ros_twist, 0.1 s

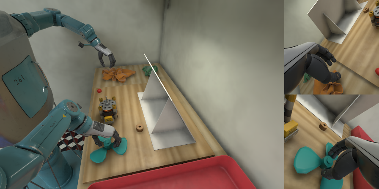R 412 -192 44, 0 0 -100, 99 -15 0, 45, tips 15 17 124, 24 77 125, 7 77 125. L 429 308 167, 0 0 -100, -92 39 0, 32, tips 15 -23 124, 24 -70 125, 6 -70 125. Base. Camera 482 -548 547, 16 79 -60, 98 -20 1

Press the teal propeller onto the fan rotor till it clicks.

right_twist: {linear: {x: 0.000, y: 0.000, z: 0.000}, angular: {x: 0.00, y: 0.00, z: 0.00}}
right_gripper: {position: 0.046}
right_thumb: {thumb_x: 0.000, thumb_y: 0.000, thumb_z: 0.000}
right_index: {index_x: 0.000, index_y: 0.000, index_z: 0.000}
right_middle: {middle_x: 0.000, middle_y: 0.000, middle_z: 0.000}
left_twist: {linear: {x: 0.000, y: 0.000, z: 0.000}, angular: {x: 0.00, y: 0.00, z: 0.00}}
left_gripper: {position: 0.032}
left_thumb: {thumb_x: 0.000, thumb_y: 0.000, thumb_z: 0.000}
left_index: {index_x: 0.000, index_y: 0.000, index_z: 0.000}
left_middle: {middle_x: 0.000, middle_y: 0.000, middle_z: 0.000}
cmd_vel: {linear: {x: 0.000, y: 0.000}, angular: {z: 0.00}}
